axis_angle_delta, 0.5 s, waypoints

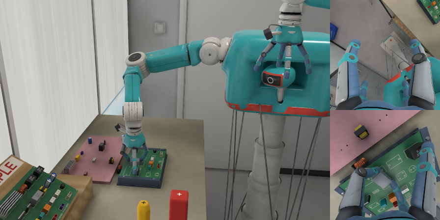R 264 -541 897, -15 -4 -99, -29 96 1, 32, tips 0 -22 123, 91 0 113, 0 24 123, -91 0 113. L 349 -56 1304, 0 0 -100, 0 -100 0, 126, tips 0 73 123, 73 0 123, 0 -73 123, -73 0 123. Base. Camera 1305 -225 1512, -92 -17 -35, -19 98 2

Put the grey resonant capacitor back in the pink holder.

right position: -0.1 0.4 2.4; rotation: 0.04 -0.05 1.00 7.0; gripper: 1.8; thumb: 0.0 0.4 -0.1; index: -0.5 0.0 0.3; middle: 0.0 -0.5 -0.1; ring: 0.5 0.0 0.3
left position: 0.0 0.0 0.0; rotation: 0.10 -0.99 0.01 0.1
base: 0.0 0.0 0.0
